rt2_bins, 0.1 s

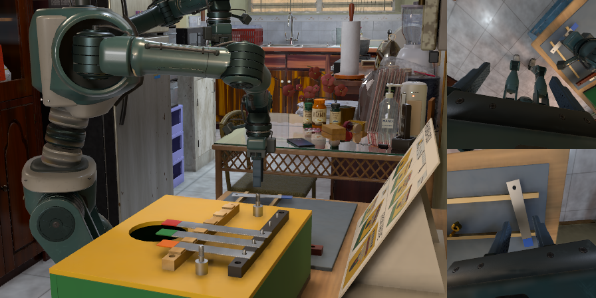R 454 -60 67, 0 0 -100, 38 92 0, 40. L 395 133 349, 0 0 -100, 0 -100 0, 110. Base. Camera 36 -1523 498, 21 95 -22, 98 -22 -1

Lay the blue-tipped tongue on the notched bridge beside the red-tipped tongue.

0 128 128 120 128 128 128 162 128 128 128 128 128 128 0 128 128 128
